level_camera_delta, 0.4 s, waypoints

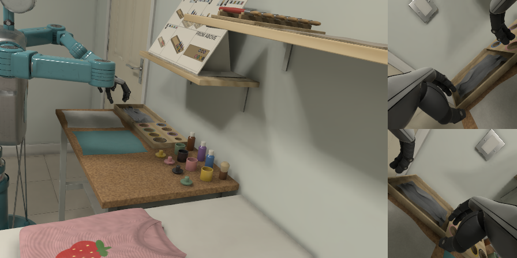R -288 438 1586, 17 98 9, 86 -19 47, 42, tips 15 18 125, 21 75 126, 4 76 126. L -376 438 1750, 17 98 9, -87 19 -46, 43, tips 15 -18 124, 21 -76 126, 4 -76 125. Base. Camera 563, 5 32 95, 99 -15 0

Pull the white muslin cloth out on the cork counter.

R424571458490506519502t500499500i500500500m500500500 L430570465490505519501t500501500i500500500 B500500500
